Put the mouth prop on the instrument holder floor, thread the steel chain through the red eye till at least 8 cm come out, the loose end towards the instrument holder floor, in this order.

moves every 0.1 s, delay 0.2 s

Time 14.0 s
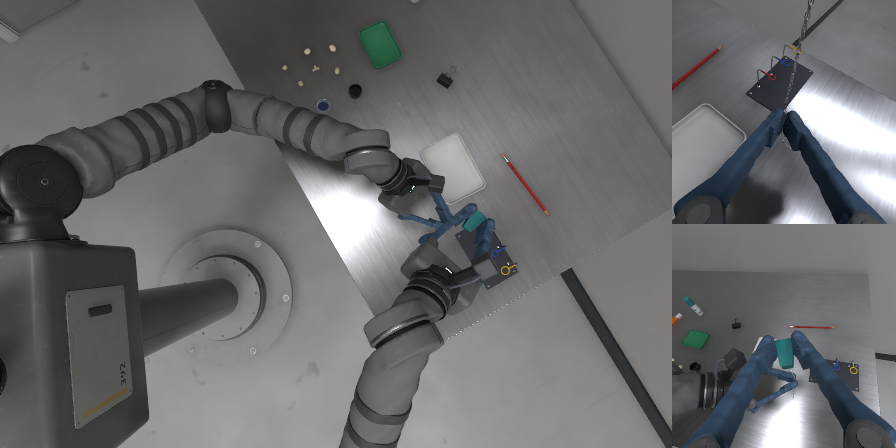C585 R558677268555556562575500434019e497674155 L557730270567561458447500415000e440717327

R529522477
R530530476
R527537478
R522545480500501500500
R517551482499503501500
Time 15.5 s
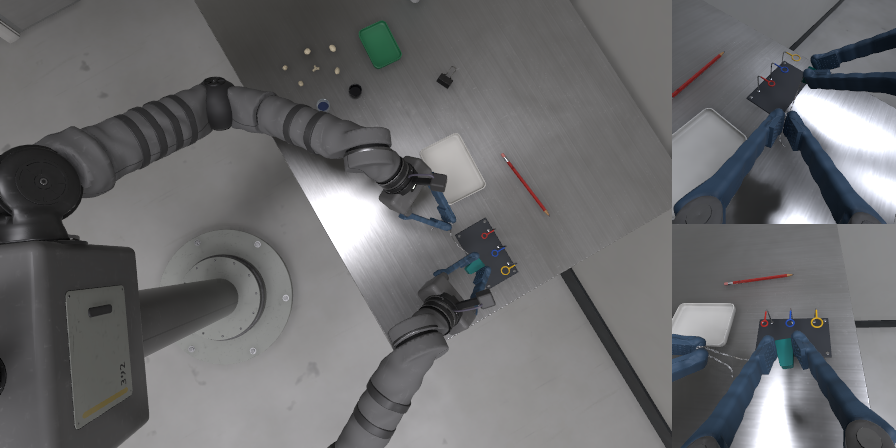C585 R573730250560564548563500422019e489698149 L557724270567561458447500415000e442714328

R518523514 L500488500
R517518514 L500489500
R514514511 L500491500
R511511509 L500494500
R507508505 L500497500
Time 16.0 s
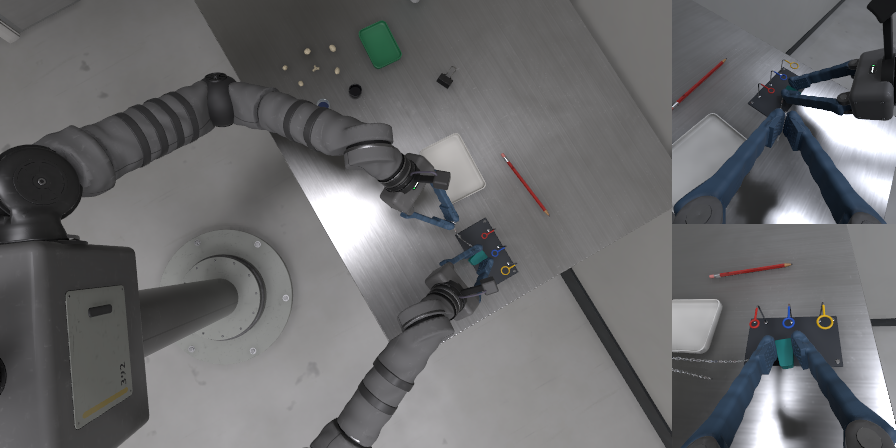C585 R579740255560564548562500422019e488700159 L558720270567561458447500415000e443712329

R504505503500500500516
R502503501e502496502 L500499500
hold
hold
hold
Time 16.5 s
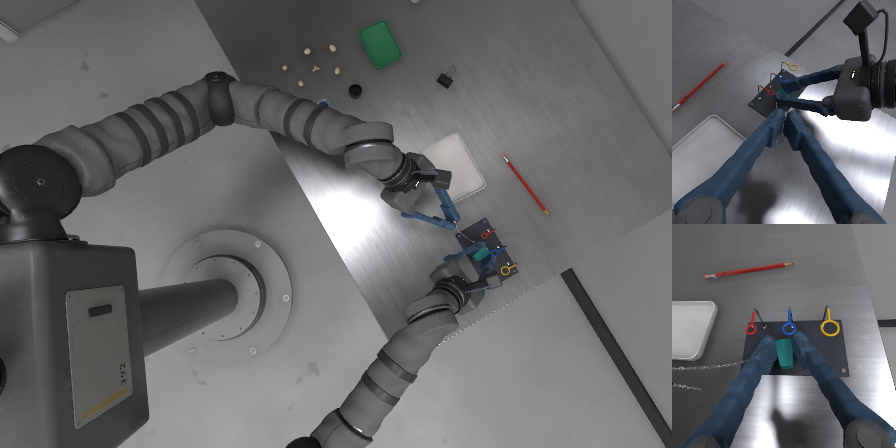C585 R581742257560564548562500422030e488699162 L558719270567561458447500415000e444712329

hold
hold
hold
hold
hold
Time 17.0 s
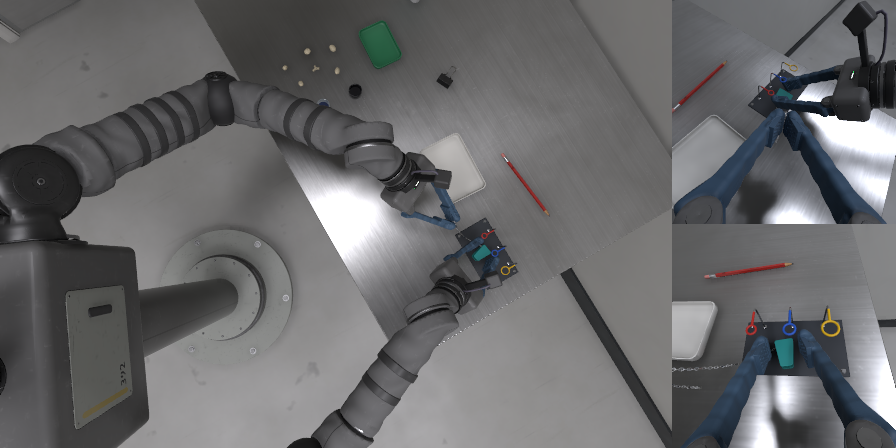C585 R581742257560564548562500422035e489699162 L558719270567561458447500415000e444712329

hold
hold
hold
hold
hold
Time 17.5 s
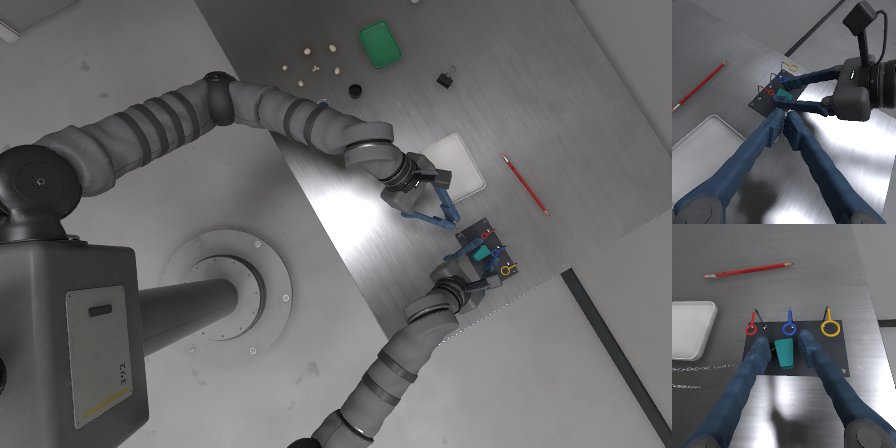C585 R581742257560564548562500422035e489699162 L558719270567561458447500415000e444712329

hold
hold
hold
hold
hold
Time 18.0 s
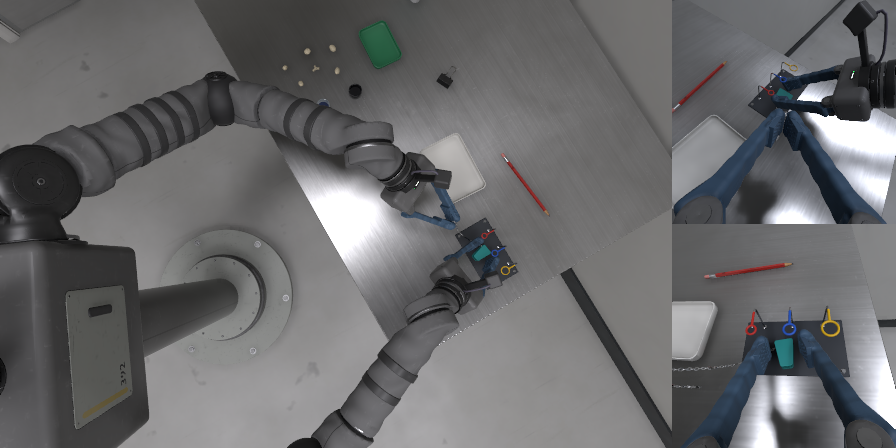C585 R581742257560564548562500422035e489699162 L558719270567561458447500415000e444712329

hold
hold
hold
R498497498
R494494496
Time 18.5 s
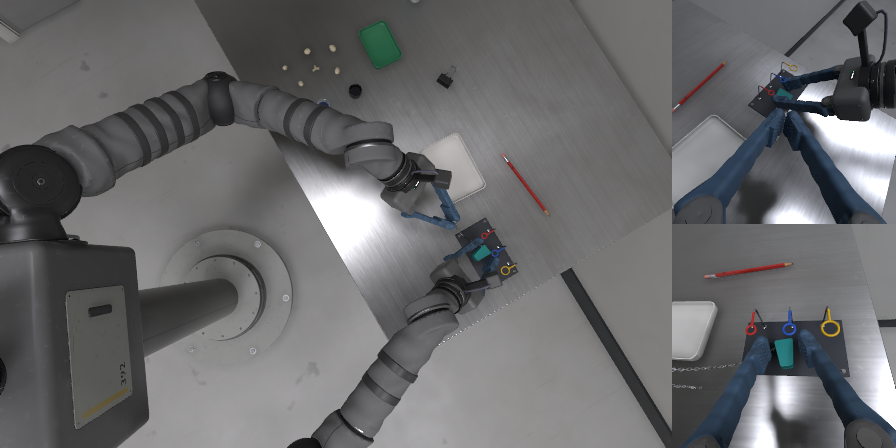C585 R581742257560564548562500422035e489699162 L558719270567561458447500415000e444712329

R489489491
R485484487
R482478479 L502499499
R482474471 L504497498
R485472462 L508494495500499500500
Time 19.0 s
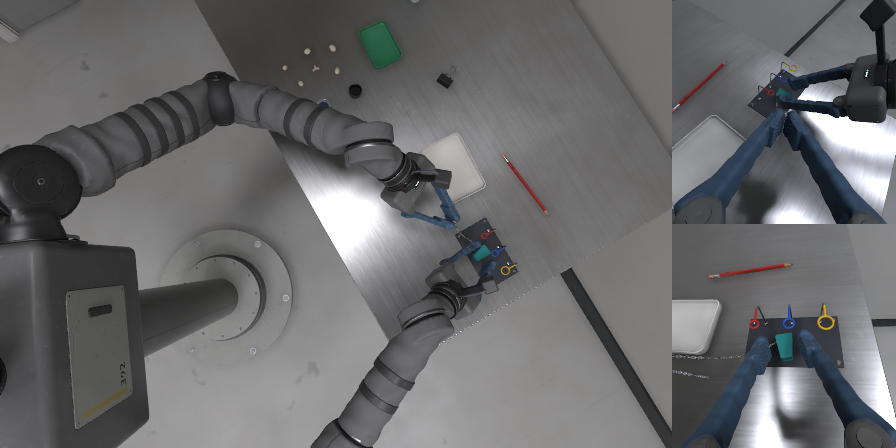C585 R577738253560564548562500422035e489699155 L558719270567561458447500415000e444712329

R489473455 L512490493
R493475453 L517487490500498500500
R496478455 L521484489
R498483464 L524483487500498501500e525489481
R499488473 L526483486500498501500
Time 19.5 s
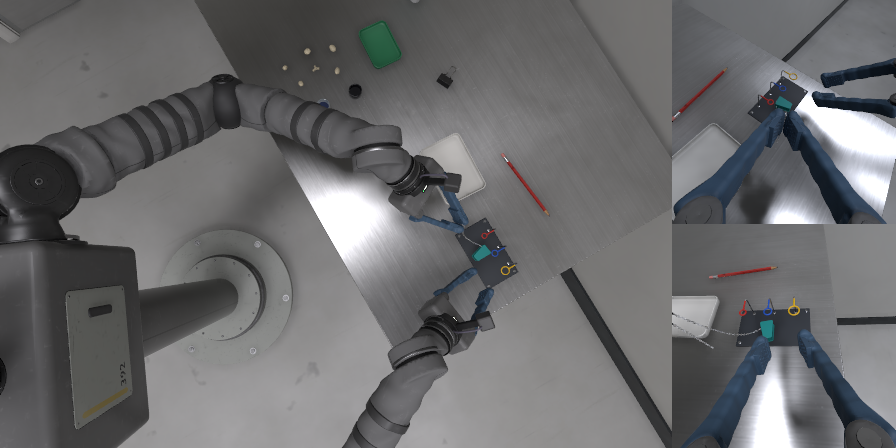C585 R573728237560564548562500422035e488695137 L562715267568561459448500415000e449709326

R499493484 L527485487500498500500
L526487488501498500500e522483485
R500499497 L525491490e519481490
L523494494e516482492
L520497498500499500500e512487493
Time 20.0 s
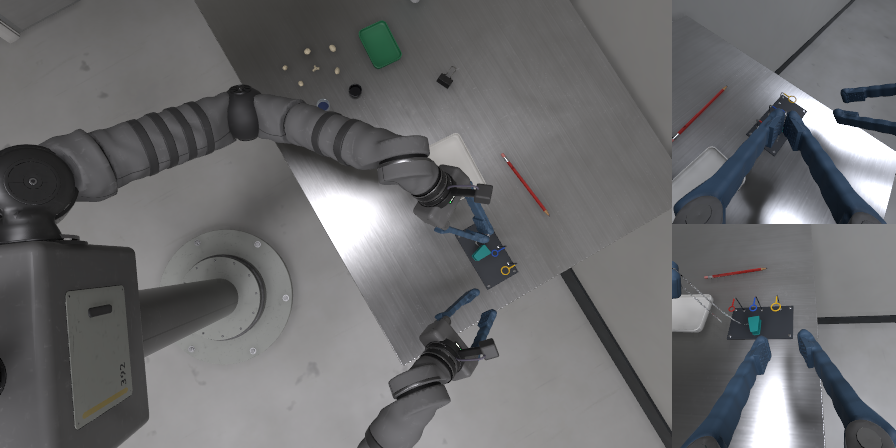C585 R573725230560564548562500422035e487694130 L573709262568562460450500414000e458703319

L517498501
L513499503
L509499504
L506500505
L504500504
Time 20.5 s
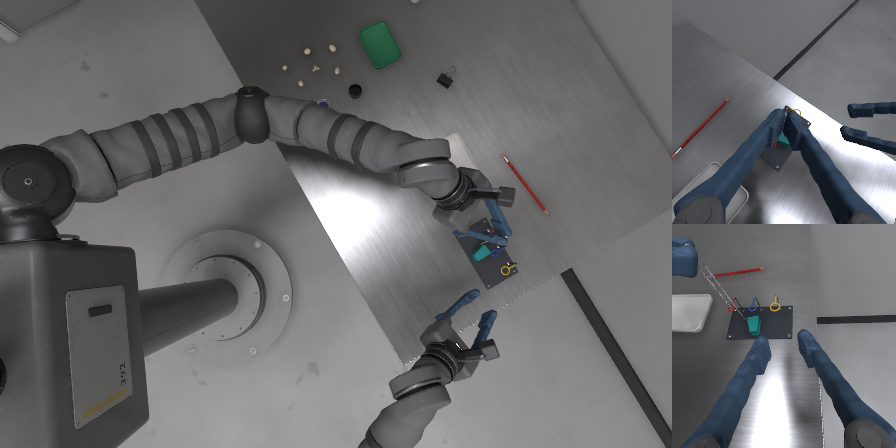C585 R573725230560564548562500422035e487694130 L579709262568562461450500413000e462699317

L503500503
hold
hold
hold
hold
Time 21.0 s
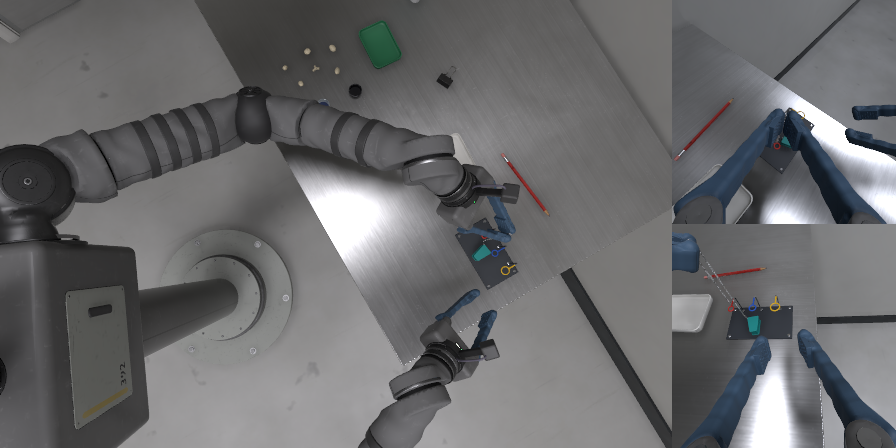C585 R573725230560564548562500422035e487694130 L580709264568562461450500413000e463698317

hold
hold
hold
hold
hold
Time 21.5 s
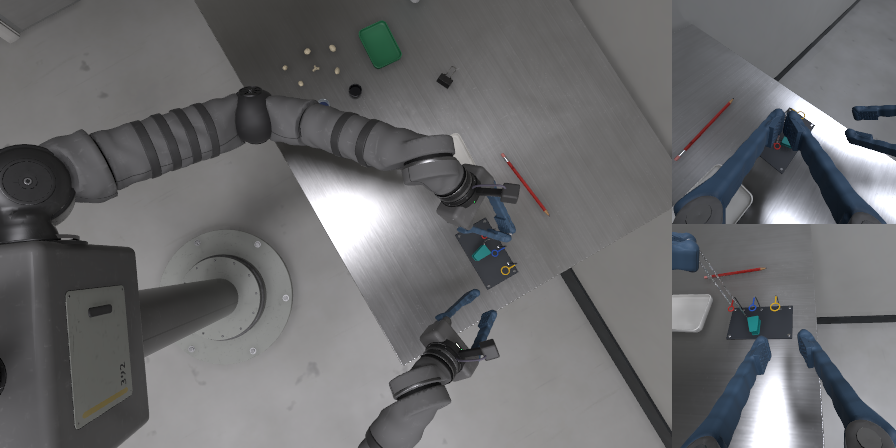C585 R573725230560564548562500422035e487694130 L580709264568562461450500413000e463698317

hold
hold
hold
hold
hold
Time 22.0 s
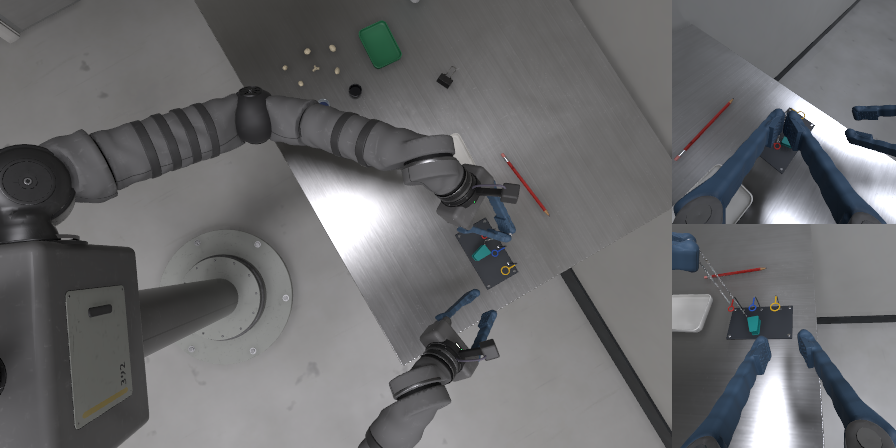C585 R573725230560564548562500422035e487694130 L580709264568562461450500413000e463698317

hold
hold
hold
hold
hold
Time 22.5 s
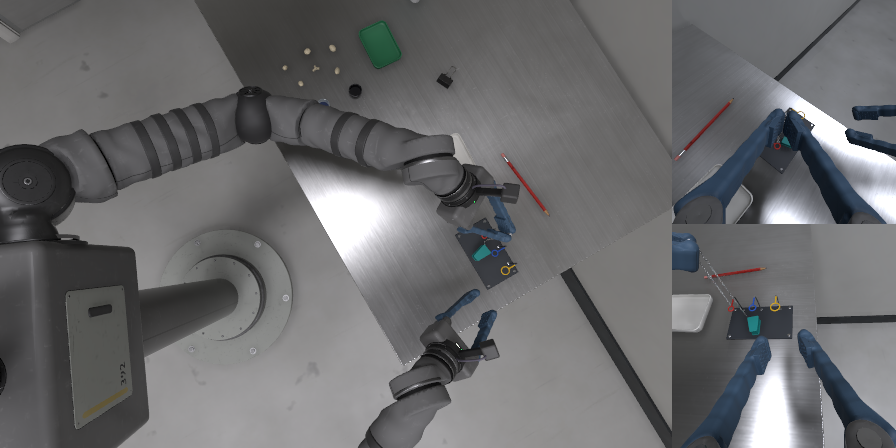C585 R573725230560564548562500422035e487694130 L580709264568562461450500413000e463698317

hold
hold
hold
hold
hold
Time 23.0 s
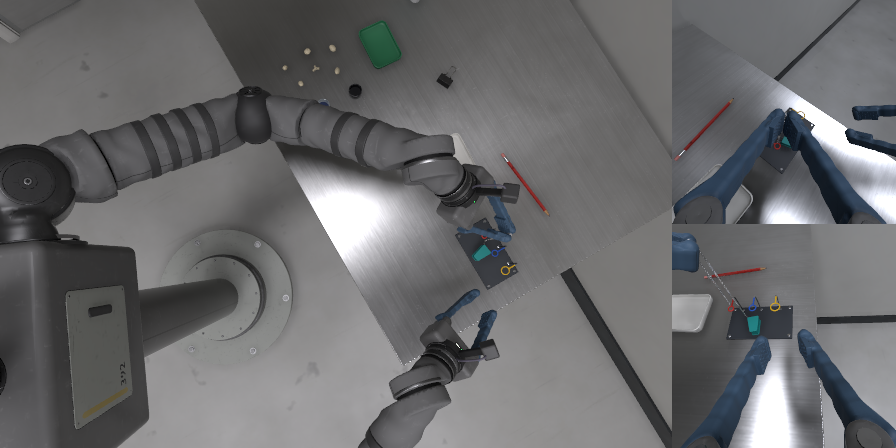C585 R573725230560564548562500422035e487694130 L580709264568562461450500413000e463698317

hold
hold
hold
hold
L499500500
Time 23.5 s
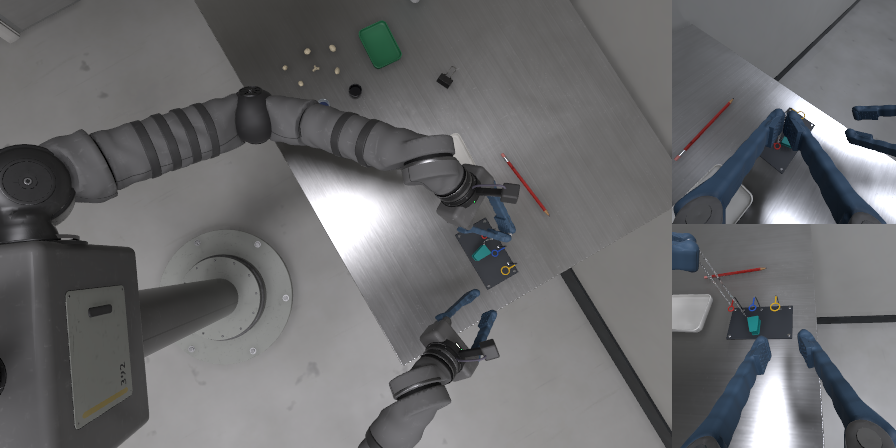C585 R573725230560564548562500422035e487694130 L580709264568562461450500413000e463698317

L499501501
hold
L499502502
L498503501
L498504501
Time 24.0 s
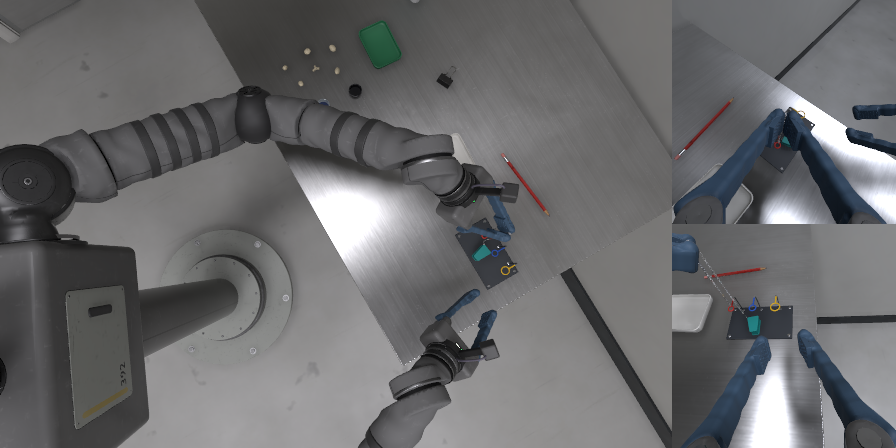C585 R573725230560564548562500422035e487694130 L580709264568562461450500413000e463699317

L499506500
L500509500
L500511500
L500514500
L500517500
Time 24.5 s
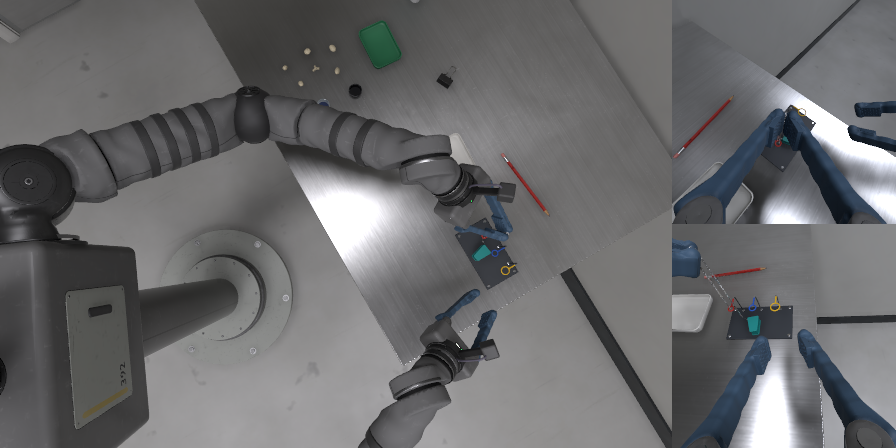C585 R573725230560564548562500422035e487694130 L580711264568562461450500413000e462700317

L500520500
L500523500
L500525500
L500525500
L500524500
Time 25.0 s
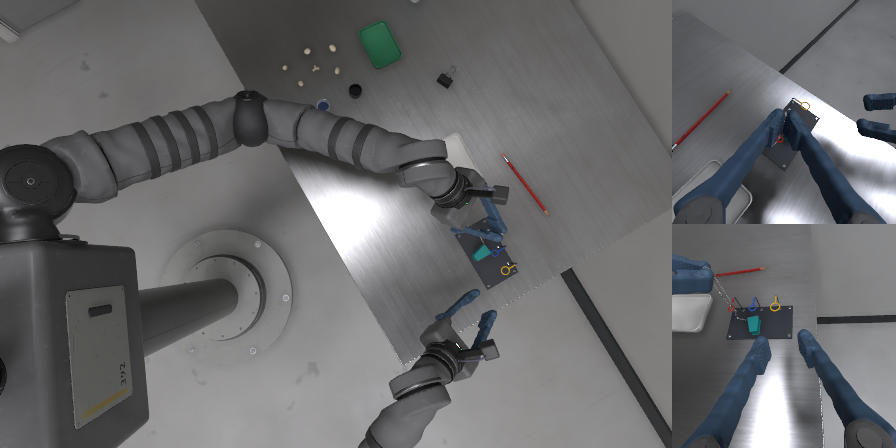C585 R573725230560564548562500422035e487694130 L580719264568562461450500413000e460704316

L500523500
L500519500
L500515500
L500511500
L500507500
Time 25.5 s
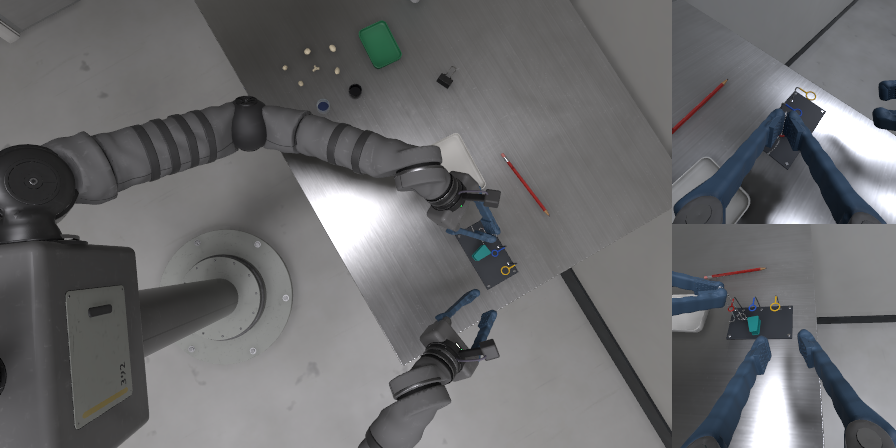C585 R573725230560564548562500422035e487694130 L580727264568562461450500413000e458707315

L500504500
hold
hold
hold
hold
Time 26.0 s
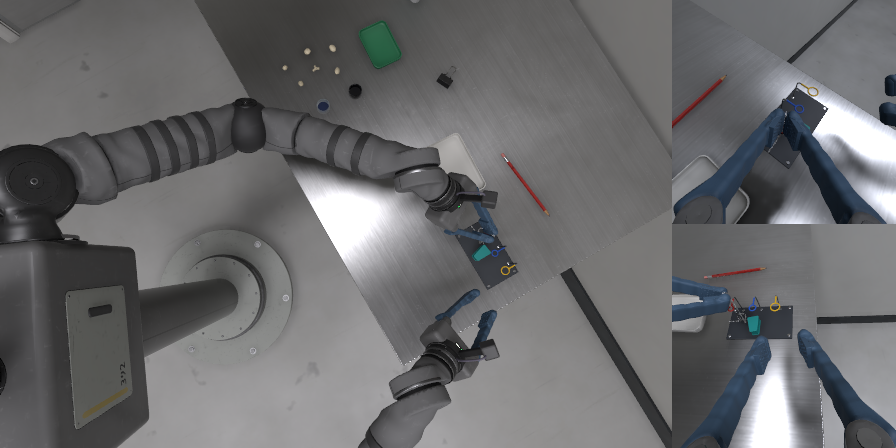C585 R573725230560564548562500422035e487694130 L580729264568562461450500413000e458708315

hold
hold
hold
hold
L500500500500500500519
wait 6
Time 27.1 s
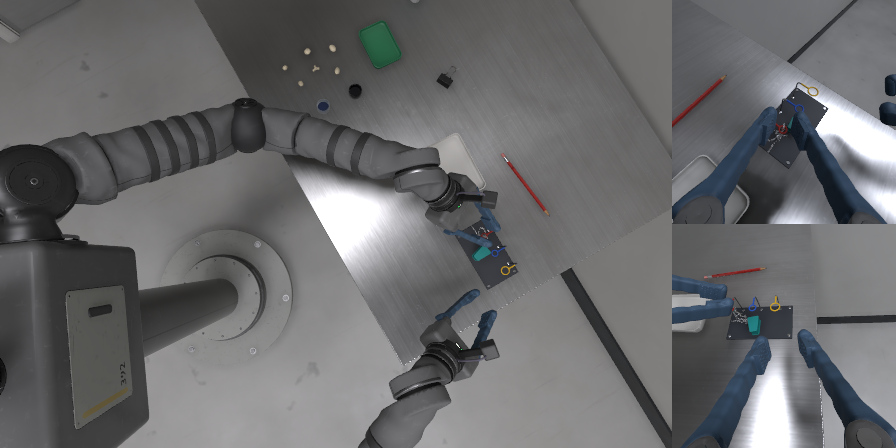C585 R573725230560564548562500422035e487694130 L580729264568562461450500413020e458708315

hold
hold
L499498501
L498496502
L495490503
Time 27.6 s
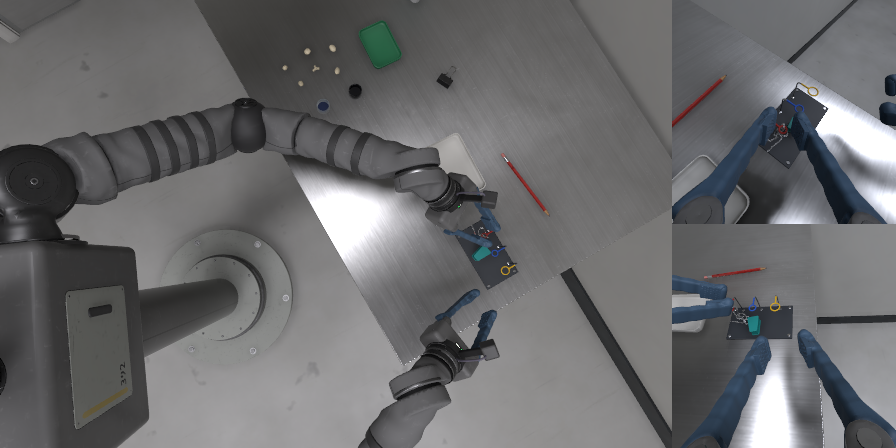C585 R573725230560564548562500422035e487694130 L580729264568562461450500413020e458708315

L492485505500500500504
L488477507e495497513
L483471510500500500511
L478464513
L473460516500500500518
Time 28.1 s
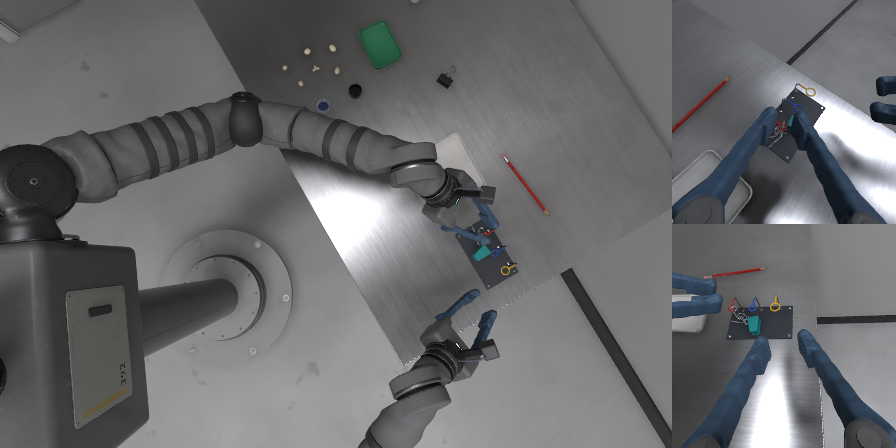C585 R573725230560564548562500422035e487694130 L576723266569562461450500413020e456707319

L471459517
L471461516
L476468514
L481476511
L488485507
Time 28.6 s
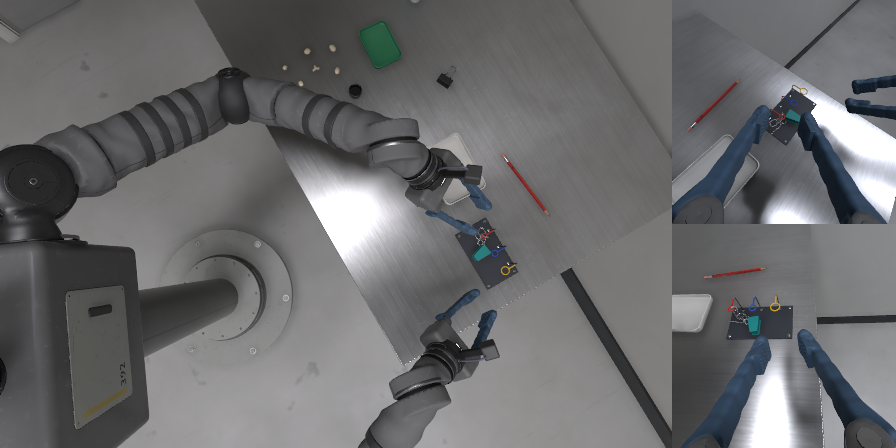C585 R573725230560564548562500422035e487694130 L567709272569561462451501413038e452703327

L493492504500501500503
hold
hold
L500499500
hold
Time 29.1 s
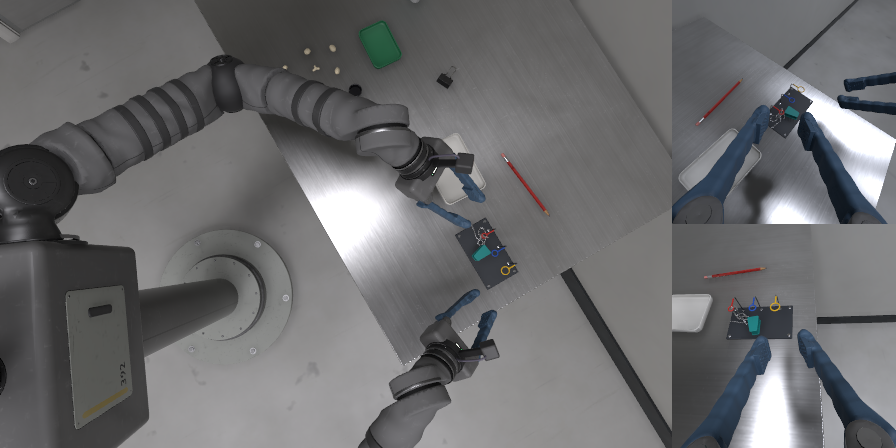C585 R573725230560564548562500422035e487694130 L562704274569561461450501413041e450701332

hold
hold
hold
hold
hold
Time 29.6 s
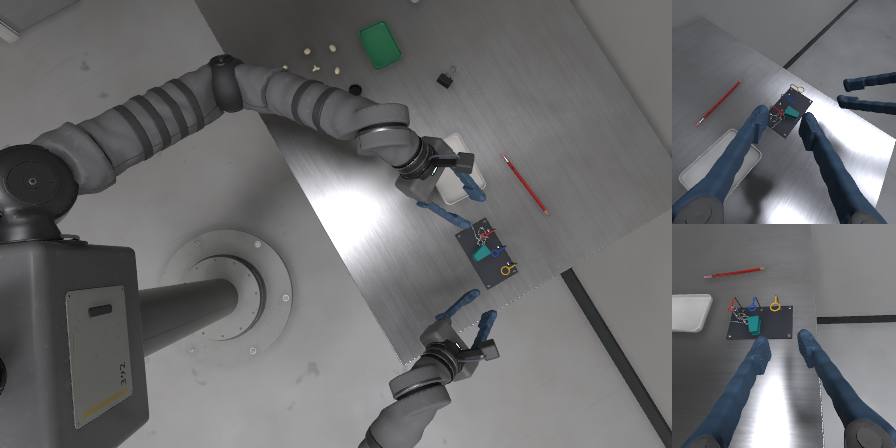C585 R573725230560564548562500422035e487694130 L562704274569561461450501413041e450700332

hold
hold
hold
hold
hold
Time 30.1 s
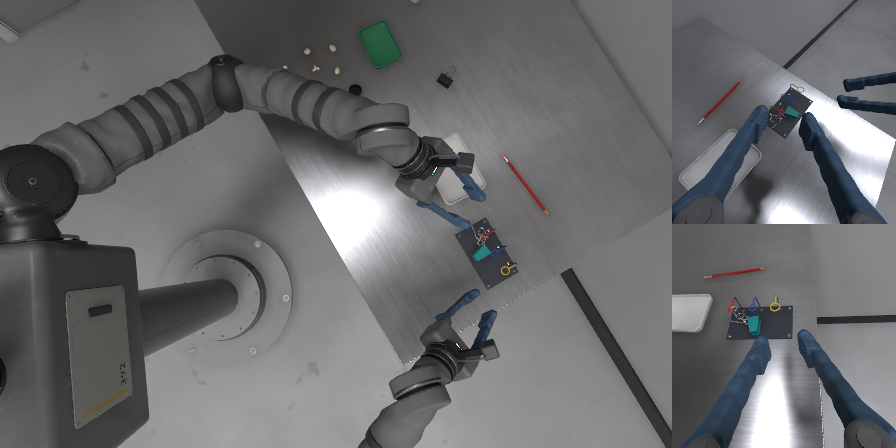C585 R573725230560564548562500422035e487694130 L562704274569561461450501413041e450700332

done
